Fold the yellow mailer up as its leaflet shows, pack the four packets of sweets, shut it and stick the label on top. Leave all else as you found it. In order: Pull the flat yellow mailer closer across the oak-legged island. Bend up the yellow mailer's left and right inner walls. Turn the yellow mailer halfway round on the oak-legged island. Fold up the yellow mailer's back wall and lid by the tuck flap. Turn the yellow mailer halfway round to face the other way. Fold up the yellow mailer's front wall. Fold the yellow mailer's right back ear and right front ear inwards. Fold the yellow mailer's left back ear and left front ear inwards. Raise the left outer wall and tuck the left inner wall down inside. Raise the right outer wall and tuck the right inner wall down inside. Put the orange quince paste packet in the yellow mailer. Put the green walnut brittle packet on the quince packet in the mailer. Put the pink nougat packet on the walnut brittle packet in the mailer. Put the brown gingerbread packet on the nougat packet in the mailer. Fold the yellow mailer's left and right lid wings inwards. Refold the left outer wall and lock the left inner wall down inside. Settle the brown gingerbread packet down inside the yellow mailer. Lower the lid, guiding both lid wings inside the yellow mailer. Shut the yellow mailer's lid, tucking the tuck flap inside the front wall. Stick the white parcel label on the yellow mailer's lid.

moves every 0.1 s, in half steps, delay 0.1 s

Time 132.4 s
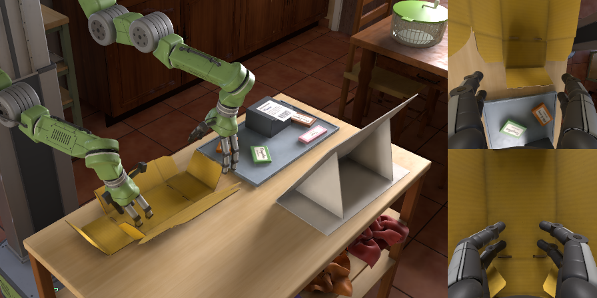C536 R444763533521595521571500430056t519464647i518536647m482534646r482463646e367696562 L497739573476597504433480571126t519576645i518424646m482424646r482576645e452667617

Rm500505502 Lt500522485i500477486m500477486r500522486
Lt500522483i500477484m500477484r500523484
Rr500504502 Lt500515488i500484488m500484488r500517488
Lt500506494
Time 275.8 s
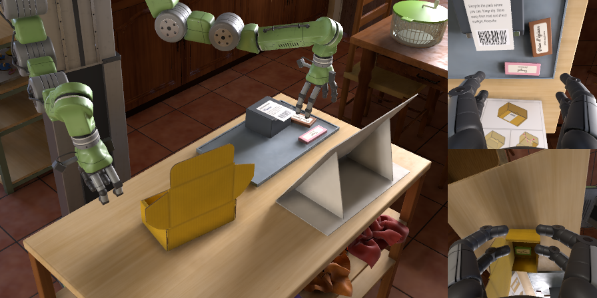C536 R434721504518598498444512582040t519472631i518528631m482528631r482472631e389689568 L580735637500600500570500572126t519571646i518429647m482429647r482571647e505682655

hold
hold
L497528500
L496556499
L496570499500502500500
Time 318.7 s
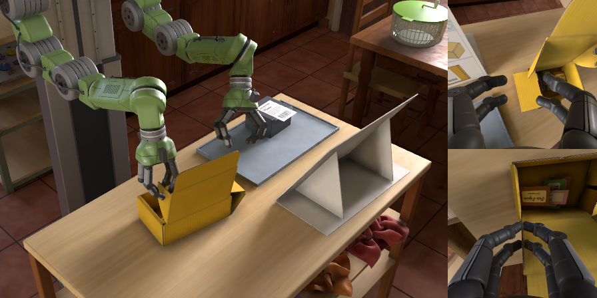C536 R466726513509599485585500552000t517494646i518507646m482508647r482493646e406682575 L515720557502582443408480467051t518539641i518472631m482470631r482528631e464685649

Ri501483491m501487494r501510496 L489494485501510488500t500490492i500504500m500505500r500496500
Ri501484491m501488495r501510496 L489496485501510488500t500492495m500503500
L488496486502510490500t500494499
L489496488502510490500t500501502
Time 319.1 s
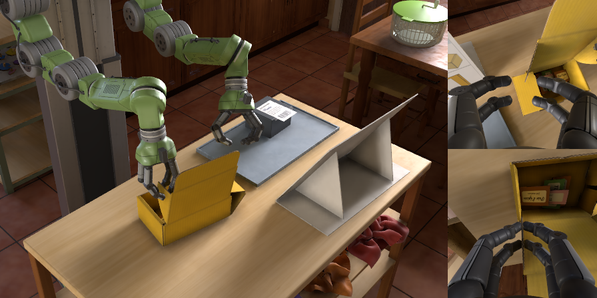C536 R466726513509599485585500552000t517493646i518507646m482508647r482493646e406682575 L513719553505583445404489475033t518526631i518477631m482477631r482523631e464685647

L488494486500510490500t500497500
L490494486500510490500
L490496486501510488500
L489496485502510490500
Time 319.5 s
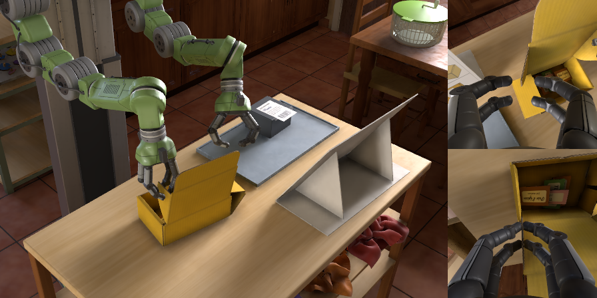C536 R466726513509598485585500552000t517494646i518507646m482508647r482494646e406682575 L511718550507583445402496481031t518524631i518477631m482477631r482523631e463686646

L490498486502508490500
L494506488500506493500
L498514489
L501518488500500500500
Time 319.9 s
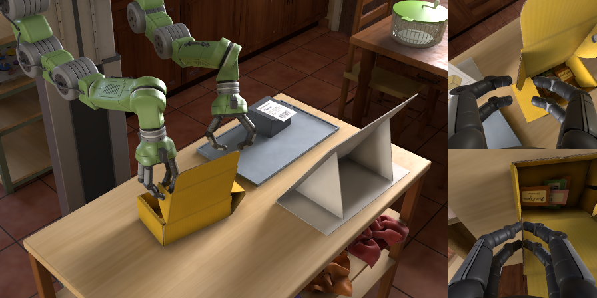C536 R466726513509598485585500553000t517494646i518507646m482508647r482494646e406682575 L510720546509583445401502486030t518523631i518477631m482477631r482523631e463686644

L501520488
Ri501483491m501488494r501509496 L501520488
Ri501483491m501488494r501509496 L499520487
Ri501483491m501488494r501509496 L499518487
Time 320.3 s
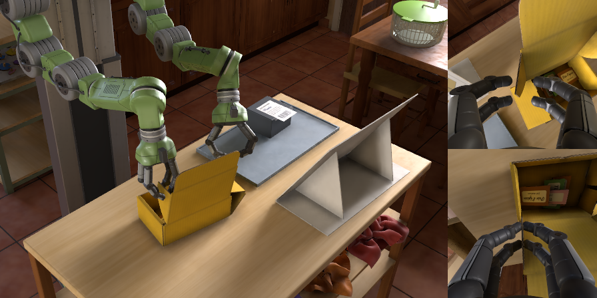C536 R466726513509598485585500552000t517494646i518507646m482508646r482494646e406682575 L511724544509583445401502486030t518523631i518477631m482477631r482523631e464687642

Ri501483491m501488495r501509496 L501520488
Ri501483491m501488495r501509496 L501520488
Ri501483491m501488495r501509496 L501518488
L500510493
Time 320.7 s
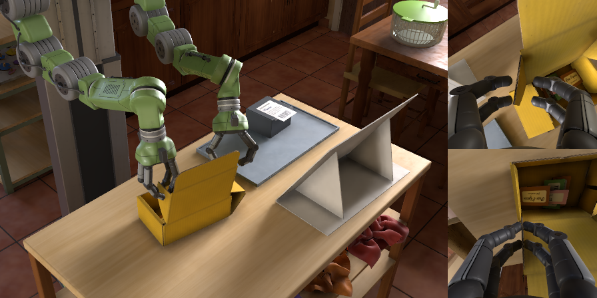C536 R466726513509599485585500552000t517494646i518507646m482508646r482494646e406682575 L511729541509583446401502486030t518523631i518477631m482477631r482523631e465688640

hold
hold
hold
L502498504499508502500
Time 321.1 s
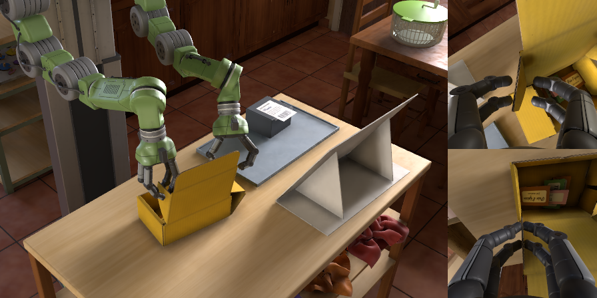C536 R466726513509599485585500552000t517494646i518507646m482508646r482494646e406682575 L511730540509583445401502487030t518523631i518477631m482477631r482523631e465688640

L503498502498514503500t500498500i500503500m500503500r500497500
L503498502t500495500i500505500m500505500r500495500
Li500505500m500505500r500495500
L499498502500502500500t500496500i500505500m500505500r500495500
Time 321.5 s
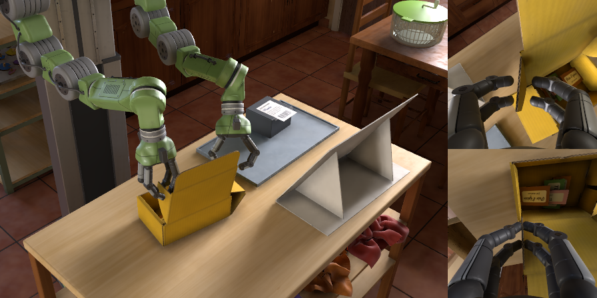C536 R466726513509599485585500552000t517494646i518507646m482508646r482494646e406682575 L512730540505583444400500493021t518519631i518482631m482481631r482518631e467688639

Lt500497500i500505500m500505500r500495500
Li500505500m500505500r500495500
Lt500497500i500505500m500505500r500495500
Lt500496500i500505500m500505500r500495500
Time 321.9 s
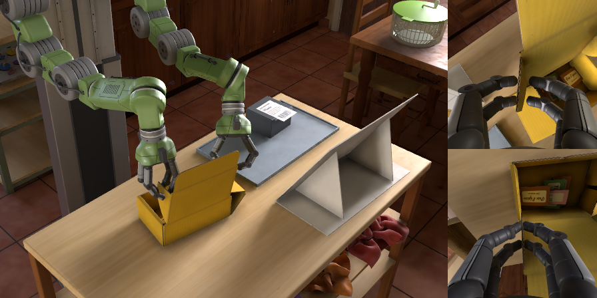C536 R466726513509599485585500552000t517494646i518507646m482508646r482494646e406682575 L512730540504583444400500493014t518516631i518487631m482486631r482513631e467688639

Lt500496500i500505500m500505500r500495500
Lt500496500i500505500m500505500r500495500
Lt500496500i500501500m500505500r500495500
Lt500496500i500499500m500505500r500495500
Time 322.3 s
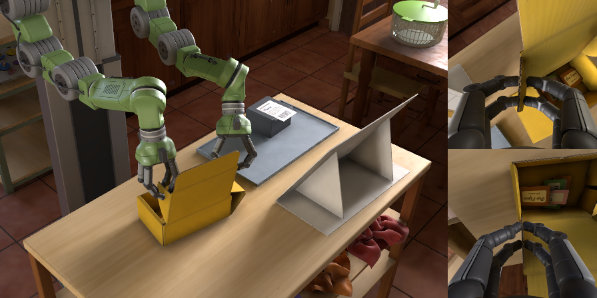C536 R466726513509599485585500552000t517494646i518507646m482508646r482494646e406682575 L512729540504583444400500493004t518510631i518490631m482492631r482508631e467688639

Lt500495500m500500499r500500499
Lt500495499m500500499
L499500502498502499500t500500499i500501499m500502498r500498498
R497500505495500497500 L501500506494512498500t500499498i500505497m500507497r500494497
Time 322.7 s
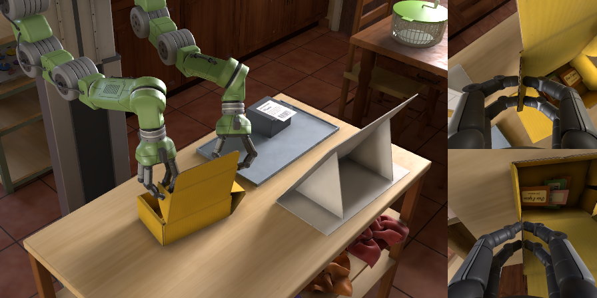C536 R466726513510598485585500552000t517494646i518507646m482508646r482494646e406682575 L512730540504582443400501495002t518507630i518489631m482492631r482508630e467688639

R493500510492500494500 L504500508490524498500t500497497i500509495m500510495r500490495
R491500513490500493500 L504500508485532497500t500495497i500510495m500511494r500489494
R492500511490500493500 L504500508485532497500
R493502510490500493500 L505500506488532496500
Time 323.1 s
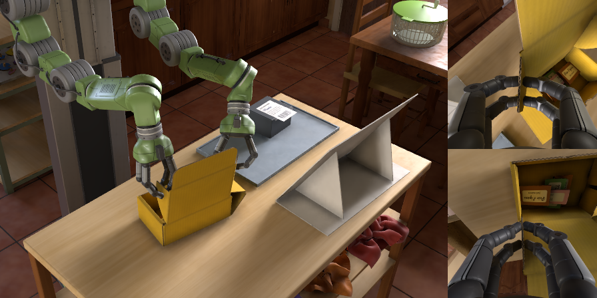C536 R465726515514597479585499553000t517494646i518507646m482508646r482494646e402687579 L513730541493577437401503514000t518506630i518491630m482493630r482508630e469690641

R493502510490500493500 L504500505489534495500
R493502510490502493500 L505500503489534495500
R493502510490502493500 L505500503490534493500
R493502510492500494500 L503500502490534493500
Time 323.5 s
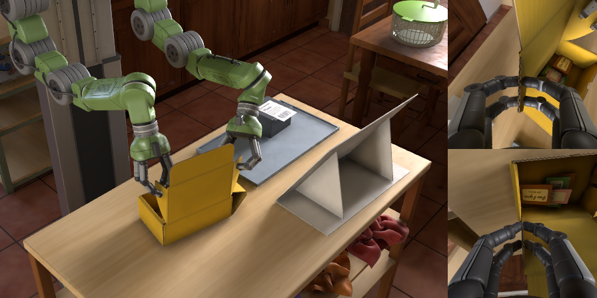C536 R464727517520593470585499552000t517494646i518507646m482508646r482494646e397692584 L514730541478572435409509541000t518506630i518491630m482493631r482508631e474690639

R493502510492500494500 L503500502490532493500
R491502509492500494500 L503500502493532493500
R491502509492500494500i501483491m501488495r501509496 L503498500494534491500
R494502508492500494500 L501498498495534489500
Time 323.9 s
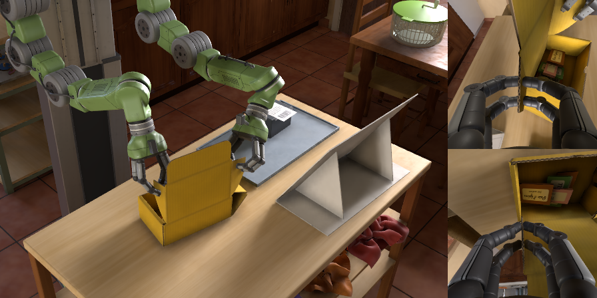C536 R463728518523591465585499553000t517494646i518507646m482508647r482494646e393696589 L514730541467571437420515559000t518506630i518491630m482493631r482509631e480688636

R494504508492500494500 L501498498494532488500
R493504507492500494500i501483491m501489495r501510496 L501498498494534488500
R494502508493500495500i501483491m501489495r501510496 L501498498496534488500
R495502507493500495500i501483491m501489495r501510496 L501496496498532489500
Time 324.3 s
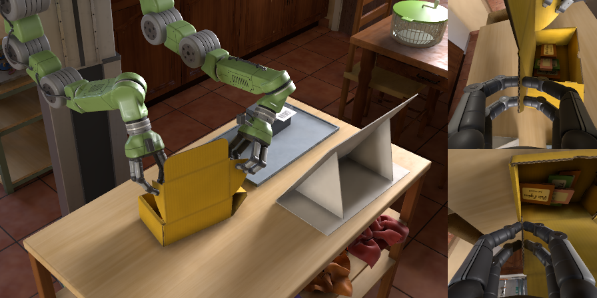C536 R462729519527587459585498553000t517494646i518507646m482508646r482493646e390699592 L515730541456571445441523578000t518506629i518491630m482493631r482509631e486684630

R497502505495500497500i501483491m501489495r501510496 L500496493498532489500
R497502505495500497500i501483491m501489495r501510496 L500496493499534487500t500497499r500487492
R497502505496500495500i501483491m501489496r501510496 L500498493499534487500
R497502505496500495500 L499498492499534487500
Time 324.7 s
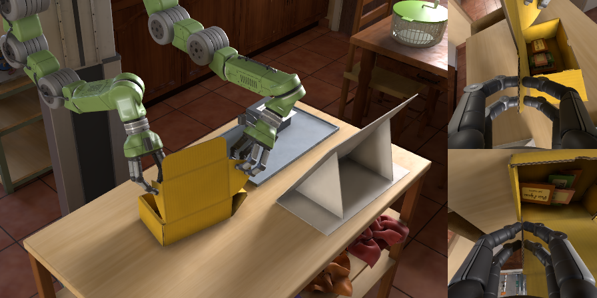C536 R462730520530585456585498553000t517494646i518507646m482507647r482493646e387701595 L515730539449574457464527589000t518506629i518491630m482493631r482509632e493678623

R495500504497500498500 L497496493498528489500
R499498502502500501500 L498496499502506497500
R502494497507500505500 L498498503505482503500
R503492495510500507500 L498500506507472507500
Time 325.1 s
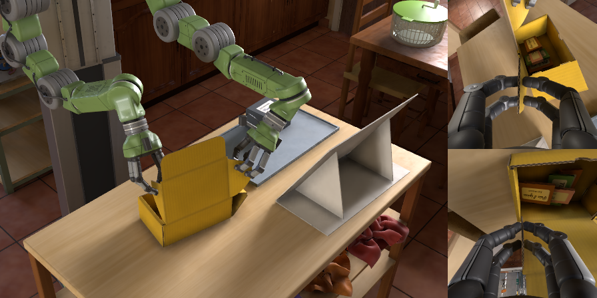C536 R462729520529586457585498553000t517494646i518507646m482507647r482493646e388701594 L515730539448575460467526591000t518506629i518491630m482493631r482508631e495675620

R503492495510500507500 L498500506506470509500
R505492493510500507500 L499500504505468511500t500497499i500508497m500510493r500487491
R505492493510500507500 L499500504505470511500
R503492492511500508500 L498498503508470510500
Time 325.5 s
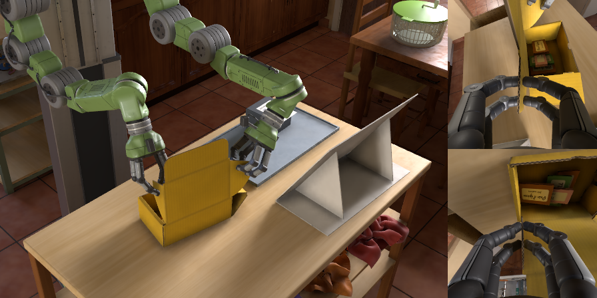C536 R463728518524590464585499552000t517494646i518507646m482507647r482493646e392697590 L516731540452573451443516580000t518506630i518491630m482493631r482508631e492678625

R503492492511500508500 L497498500509470509500
R504492491513500509500 L497498500508470506500
R504492491514500508500 L497498500508470506500
R504492491514500508500 L497498500507470507500
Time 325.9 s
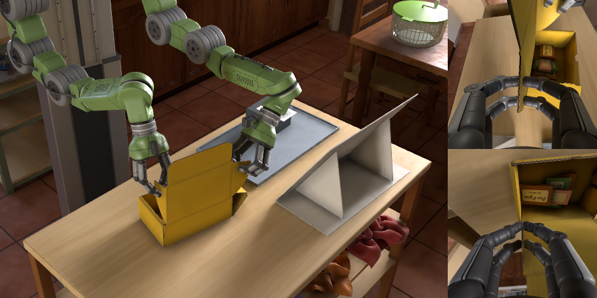C536 R464727516518595473585499552000t517493646i518507646m482507647r482493646e398691584 L516730539459573446425507566000t518507630i518491630m482493631r482508631e488680628

R506492492511500508500 L497498500507472507500t500498499i500506498m500508495r500490494
Ri501483491m501489495r501510496 L497498500505482503500t500499499i500502499m500503498r500496498
R500496500503500502500 Lt500501500i500499500m500499500r500501500
R496496502
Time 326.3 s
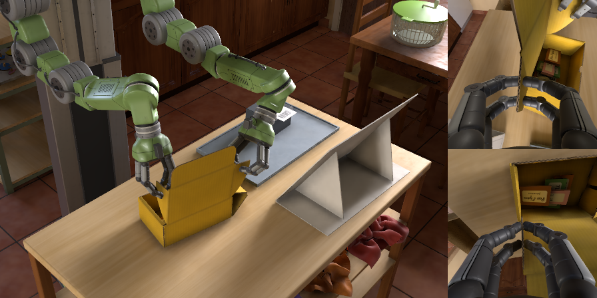C536 R465727515515596477585499553000t517494646i518507646m482507647r482493646e401688581 L516730539463574444418503558002t518507630i518490631m482492632r482509631e485681630

Lt500502499i500498499m500499499r500502500
Lt500503500i500498499m500498500r500503500
R499498502 Lt500506500i500494500m500493500r500506500
L498498503t500511502i500489500m500488500r500511500
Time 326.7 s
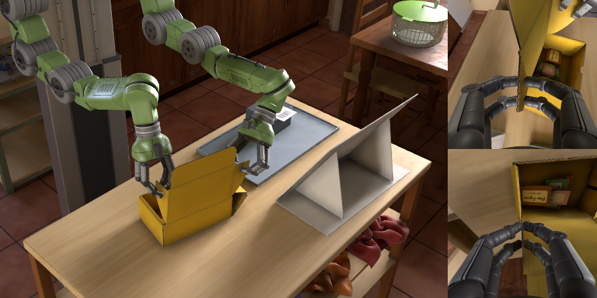C536 R465726515515596477585499553000t517494646i518507646m482508647r482493646e401687580 L516730539463574444418503558010t518512630i518486630m482488631r482513631e485681630

Lt500512500i500488500m500487499r500511499
Lt500509500i500492500m500491499r500508500
Li500497500
Lr500502500
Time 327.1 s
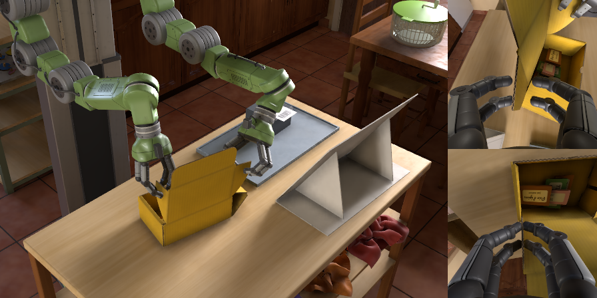C536 R465726515515596477585499553000t517494646i518507646m482508647r482493646e401687580 L516730539463574444418503558031t518523630i518477630m482477630r482523631e485681630

hold
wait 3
Ri501483491m501488495r501510496 L511472522t500503500i500497500m500497500r500503500
L523448543500496503500i500498500m500498500
L526448550502486511500t500504500i500496500m500496500r500504500
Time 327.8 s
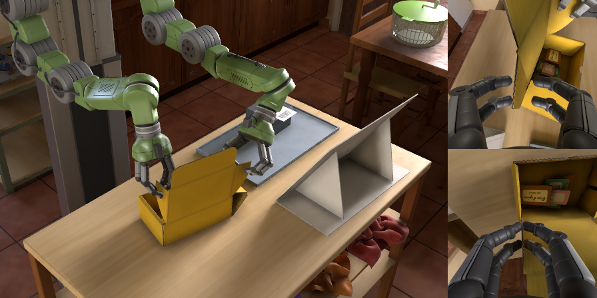C536 R465726515515596477585499553000t517494646i518507646m482508647r482493646e401687580 L518727542464574443418503557033t518524630i518476631m482475630r482524631e485680633

L521468547506474519500t500503500i500497500r500503500
L511492537509462529500
L503510527510454534500
L501520523510452534500
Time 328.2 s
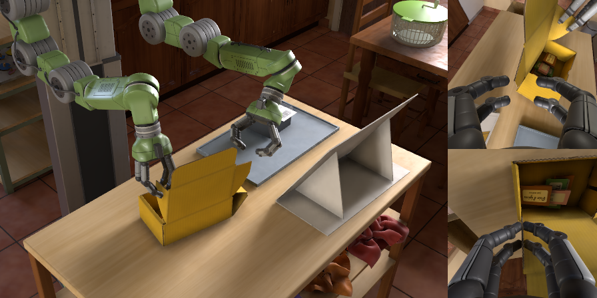C536 R465726515515596477585499553000t517494646i518507646m482508647r482493646e401687580 L522722551465570438407483533040t518528630i518472631m482472630r482528631e484679639

L501520523510452534500
L500520524509450536500
L498518523509450536500
L499518522510452534500
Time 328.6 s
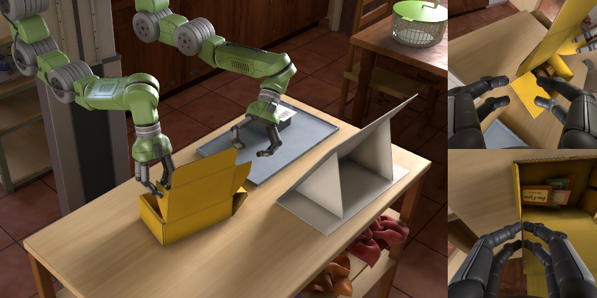C536 R465726515515596477585499553000t517494646i518507646m482508647r482493646e401687580 L523727555471567432408460500040t518528630i518472631m482472630r482528631e479682645

L499520522510452534500
Ri501483492m501488495r501510496 L499522522507452535500
L501528520506452533500
L500550510498462528500
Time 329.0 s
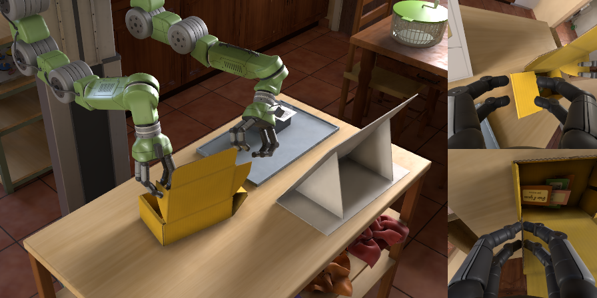C536 R465726515515596477585499553000t517494646i518507646m482508647r482493646e401687580 L523731559479565427428440467040t518528630i518472631m482472630r482528631e473683651

L501574498485474521500
L500588493479480517500
L501582491478486511500
L501552496485492504500
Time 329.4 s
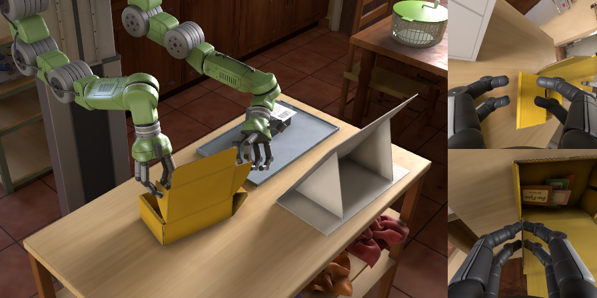C536 R465726515515596477585499553000t517494646i518507646m482508647r482493646e401687580 L524749558484553417447424462040t518528630i518472631m482472630r482528631e473692652

L501516498493496500500
hold
hold
hold
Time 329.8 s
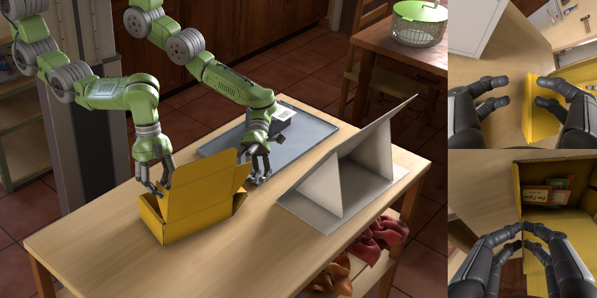C536 R465726515515596477585499553000t517494646i518507646m482508647r482493646e401687580 L524751558485550415448423464040t518528630i518472631m482472630r482528631e473694652

L497498500
L492498494
L482498485500502500500
L474498477
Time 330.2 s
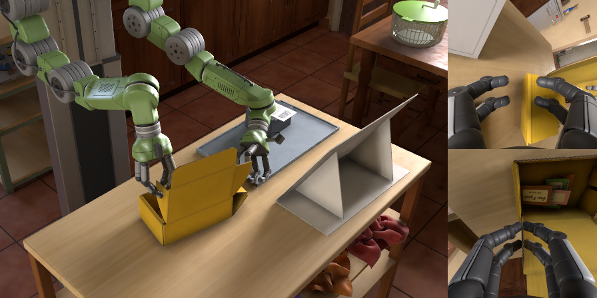C536 R465726515515596477585499553000t517494646i518507646m482508647r482493646e401687580 L522751555485550415447423464040t518528630i518472631m482472630r482528631e472694652

L472496473500504500500
L471494475
L471490479
L468488483
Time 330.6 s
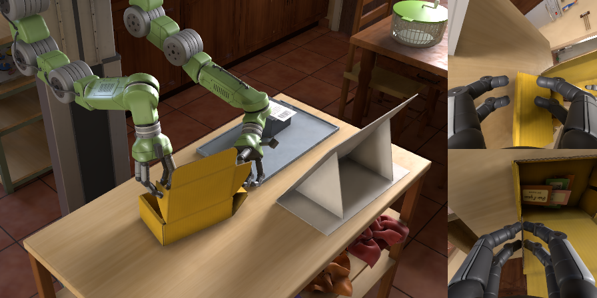C536 R465726515515596477585499553000t517494646i518507646m482508647r482493646e401687580 L516750550484551415447423464040t518528630i518472631m482472630r482528631e470693650

L468486483501500498500
L467490481502500497500
L469492481501500496500
L467498481502500497500
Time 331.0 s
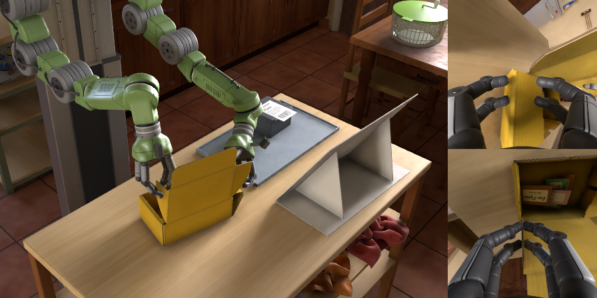C536 R465726515515596477585499553000t517494646i518507646m482508647r482493646e401687580 L510748546485552416445425463040t518528630i518472631m482472630r482528631e467693651

L468498480503500495500
L473502483506500492500
L482502490509500484500
L489502495512500479500
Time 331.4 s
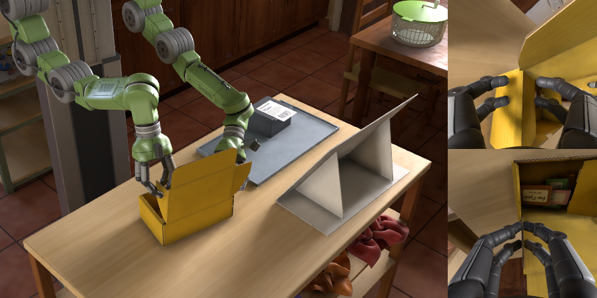C536 R465726515515596477585499553000t517494646i518507646m482508647r482493646e401687580 L505749543490558419439432459040t518528630i518472631m482472630r482528631e464692650

L492504497515500479500
Ri501483491m501488494r501510495 L493504495515500479500t500499500m500501501
Ri501483491m501488494r501510495 L492506497515500479500m500502501
Ri501483491m501488494r501510495 L494506498513500478500t500498500i500501500r500499500
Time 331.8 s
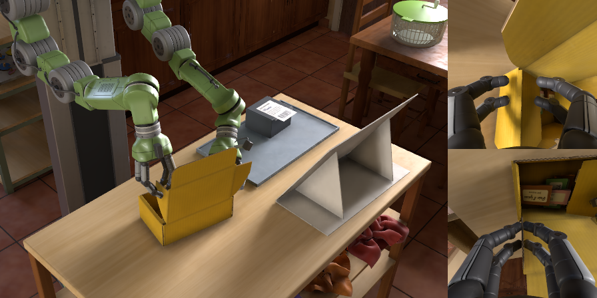C536 R465726515515596477585499553000t517494646i518507646m482507647r482493646e401687580 L505750542498566425430446454039t518527630i518472631m482471631r482528631e461690650

Ri501483492m501488495r501510496 L496506499513500478500t500499500m500503500
Ri501483491m501488495r501510495 L496506499515500479500i500502500m500502499r500498500
L496508499514500480500t500498499i500505498m500505498r500495498
L496508499514500480500t500495498i500509496m500509496r500491496
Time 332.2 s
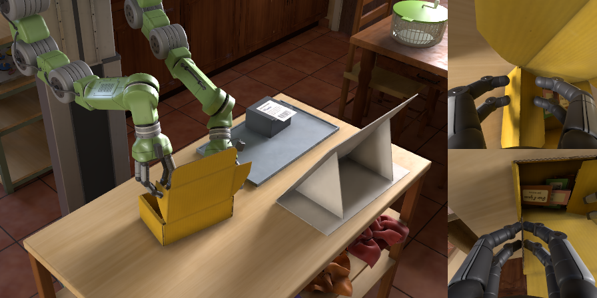C536 R465726515515596477585499553000t517494646i518507646m482508647r482493646e401687580 L504752542510574433422464449034t518525630i518476630m482474630r482525630e460688649

L494510501513498478500t500492497i500513494m500514494r500487494
Ri501483492m501488495r501510496 L497512500513498478500i500510496
Ri501483492m501489495r501511496 L497512500514500480500t500496498r500492497
Ri501483491m501489495r501511495 L497514500513500482500t500497500i500502501m500507499r500496500
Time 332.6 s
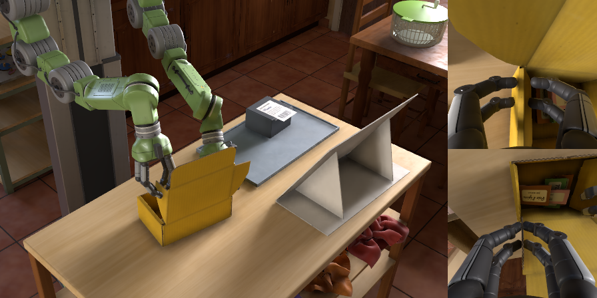C536 R465726515515596477585499552000t517494646i518507646m482507647r482493646e401687580 L505754542521577440418480446016t518518627i518486625m482482626r482515626e458688647

L494520501511500484500t500498501i500500502m500505501r500498502
Ri501483491m501489495r501512495 L496524502510498485500t500501502i500498503m500501502r500502503
Ri501483491m501489495r501511495 L497524500508498489500t500503503i500493505m500496504r500507505
Ri501483491m501489495r501511495 L499522502507500490500t500502502i500496504m500497503r500504504
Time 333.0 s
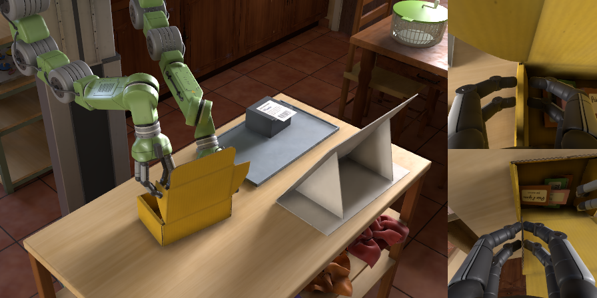C536 R465726515515596477585499552000t517494646i518507646m482507647r482493646e401687580 L505759542530579446417493445019t518518629i518483629m482483629r482517629e457689645

Ri501483491m501489495r501511495 L500520503505500489500i500497503m500498503r500503503
Ri501483491m501489495r501511495 L500514503504500491500i500500501
Lm500501500
Li500501499r500499500
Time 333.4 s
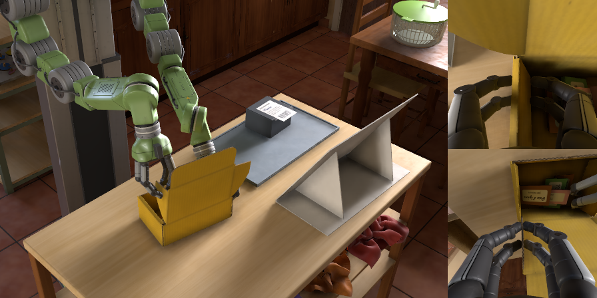C536 R465726515515596477585499553000t517494646i518507646m482507647r482493646e401687580 L505762542534579448417500445023t518519630i518481631m482481631r482520632e457690644

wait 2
Lr500498499
L500500503
L500502503r500498499
Ri501483491m501489495r501511495
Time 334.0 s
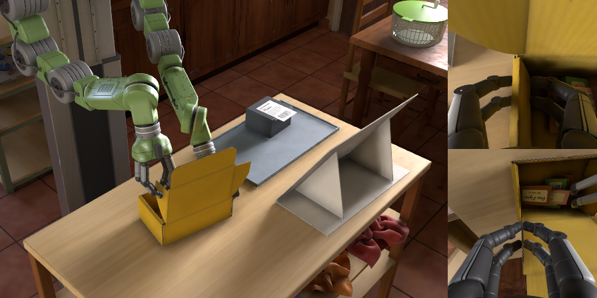C536 R465726515515596477585499553000t517494646i518507646m482507647r482493646e401687580 L505762542534579448417500445022t518519630i518481631m482481631r482519631e457690644

Ri501483491m501489495r501510496
hold
Lr500498499
L500500503t500499500i500501500m500501499r500499499
L503502502502500501500t500498499i500503498m500504498r500496498
L504504501505500503500t500496498i500506497m500507497r500493497
L507506500505500503500i500507497m500507497
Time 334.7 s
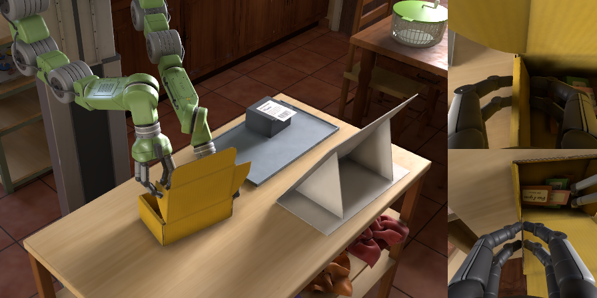C536 R465726515515596477585499553000t517494646i518507646m482508647r482493646e401687580 L506763542533580450417500445018t518517629i518483629m482484630r482517629e458690643

L507504500503500502500t500501501i500499501m500499501r500501501
Lt500502502i500497503m500497502r500503502
Li500495503m500495502r500504502
Li500498501m500498501
